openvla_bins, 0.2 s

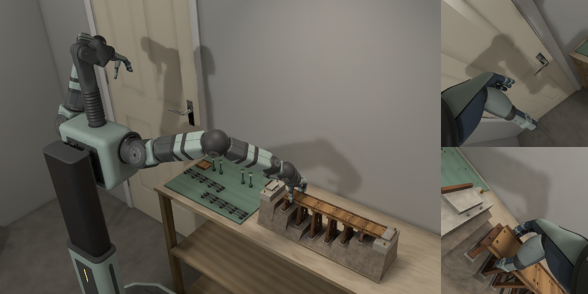R 296 188 1732, 7 85 53, 65 -44 62, 56, tips 13 3 105, 20 72 105, 5 72 106, -8 36 46. L -465 -351 2126, 6 85 52, -59 45 -67, 81, tips 13 10 103, 18 -89 104, 3 -89 105, -11 -90 102. Base. Camera 2092, -6 -85 -52

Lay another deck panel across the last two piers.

128 128 128 128 128 128 185 128 126 128 128 130 128 128 130 128 128 128 128 128 128 128 128 128 128 255 128 128 128 128 128 128 128 128 128 128 128 128 128 128 128
